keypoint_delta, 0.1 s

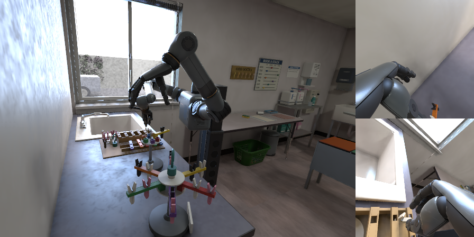R -210 429 1269, 11 99 -1, 14 0 99, 22, tips 17 28 123, 25 66 125, 6 66 124, -13 40 66. L -88 121 601, 0 100 0, 97 0 25, 96, tips 17 13 122, 29 -106 123, 6 -107 125, -18 -107 121. Base. Camera 535, 2 28 96, 100 -6 0

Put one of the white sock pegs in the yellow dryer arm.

R501514500498500503497500494t500500500i500500500m500499500r500500499 L500500500
